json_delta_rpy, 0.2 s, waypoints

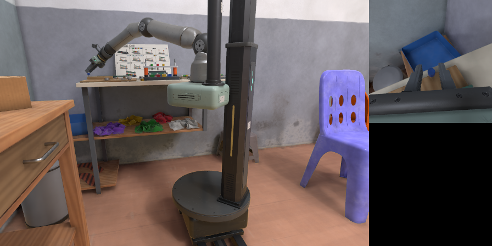R 909 22 867, 70 33 -63, 43 -90 0, 31. Base. Camera -402 906 876, 51 -82 -26, -85 -52 -1

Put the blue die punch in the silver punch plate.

{"arm": {"position": {"x": 0.2, "y": -1.1, "z": -11.6}, "rotation": {"roll": -0.3, "pitch": 0.3, "yaw": -0.1}}}
